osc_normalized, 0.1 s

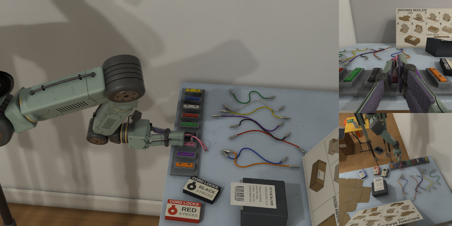R 710 74 46, 98 -21 1, -21 -98 0, 7. Base. Camera 575 -969 1015, 8 76 -64, 99 -10 0

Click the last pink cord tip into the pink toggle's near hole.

[0.001, -0.004, -0.002, 0.000, 0.000, 0.000, 0.90, 0.000, 0.000, 0.000]
